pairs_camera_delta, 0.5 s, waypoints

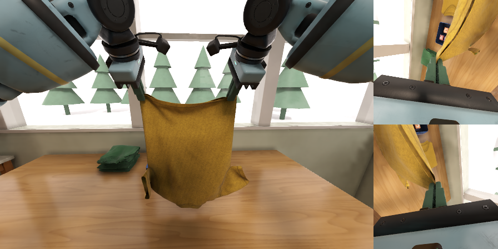R 139 -90 390, -3 55 84, -3 -84 55, 3. L -138 -88 377, -3 54 84, 3 84 -54, 3. Base. Head -3 15. Camera 473, 0 -97 -26

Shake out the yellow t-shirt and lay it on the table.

R: position x=+0 y=+0 z=+0 grip=+1 | L: position x=+0 y=+0 z=+0 rotation rx=+0.0 ry=+0.0 rz=+0.1 grip=-3 | base forward=+7 left=+2 turn_left=+1.8
